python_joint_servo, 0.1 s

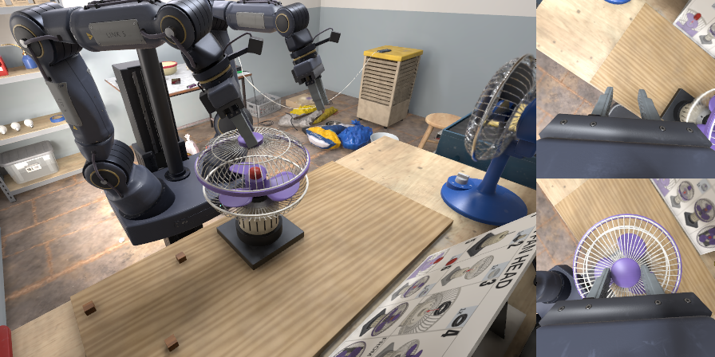R joints -59 19 -27 80 3 74 150, 425 21 305, 19 34 -92, 87 -49 0, 51. L joints 36 -24 28 108 -15 65 -158, 344 323 271, 39 16 -91, 51 -86 6, 42. Torso joints 508. Base. Camera 881 -280 565, -66 50 -56, 62 78 -4
right.servo_j([-1.024, 0.334, -0.473, 1.393, 0.049, 1.287, 2.626])
right.gripper.move(0.051)
left.servo_j([0.621, -0.418, 0.481, 1.890, -0.255, 1.142, -2.749])
left.gripper.move(0.042)
torso.move(0.508)
base.move(0.000, 0.000, 0.000)

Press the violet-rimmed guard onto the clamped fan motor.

right.servo_j([-1.036, 0.344, -0.490, 1.464, 0.063, 1.208, 2.616])
right.gripper.move(0.041)
left.servo_j([0.622, -0.416, 0.483, 1.891, -0.259, 1.142, -2.750])
